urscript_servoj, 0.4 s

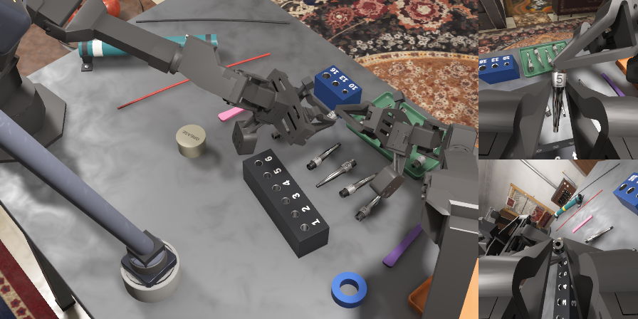R joints 27 19 109 93 66 106, 388 -97 163, -11 97 -22, 62 -10 -78, 13. L joints 69 31 74 134 -40 66, 367 -79 149, 65 -42 -63, -51 -86 4, 16. Camera -340 -557 1109, 44 44 -78, 67 -74 -3
servoj([0.4646, 0.3354, 1.8998, 1.6154, 1.1590, 1.8544]) # right
rq_move(204) # right
servoj([1.2104, 0.5383, 1.2936, 2.3433, -0.6976, 1.1565]) # left
rq_move(193) # left

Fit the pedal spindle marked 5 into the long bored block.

servoj([0.4646, 0.3360, 1.8996, 1.6153, 1.1570, 1.8544]) # right
rq_move(219) # right
servoj([1.2104, 0.5358, 1.2960, 2.3342, -0.6892, 1.1610]) # left
rq_move(95) # left
